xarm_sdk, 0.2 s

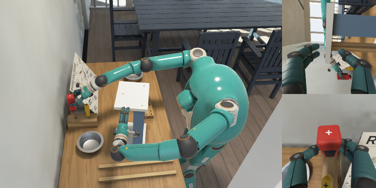R 819 -126 224, 80 6 -60, 8 -100 0, 35, tips 0 -25 144, 12 27 146, -12 27 146. L 508 135 368, -22 -98 0, 0 0 -100, 49, tips 0 33 145, 12 -33 147, -12 -32 147. Base. Camera 566 958 1283, -11 -72 -68, -99 12 4
right.set_servo_cartesian([818.8, -125.6, 224.4, -180.0, -53.2, 4.6])
right.set_gripper_position(237)
right.move_thumb(0.0, -25.0, 144.2)
right.move_index(11.5, 27.2, 145.9)
right.move_middle(-11.5, 27.2, 146.0)
left.set_servo_cartesian([508.3, 134.8, 368.3, -90.2, 0.0, 167.4])
left.set_gripper_position(330)
left.move_thumb(0.0, 33.4, 145.4)
left.move_index(11.5, -32.9, 146.9)
left.move_middle(-11.5, -32.4, 146.7)
base.move(0.0, 0.0, 0.0)

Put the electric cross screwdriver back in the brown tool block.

right.set_servo_cartesian([818.8, -125.6, 223.4, -180.0, -53.2, 4.6])
right.set_gripper_position(137)
right.move_thumb(0.0, 10.2, 125.5)
right.move_index(11.5, -3.8, 134.0)
right.move_middle(-11.5, -3.9, 134.0)
left.set_servo_cartesian([508.0, 134.9, 368.4, -90.2, 0.0, 167.4])
left.set_gripper_position(328)
left.move_thumb(0.0, 33.2, 145.2)
left.move_index(11.5, -32.7, 147.0)
left.move_middle(-11.5, -32.8, 146.8)
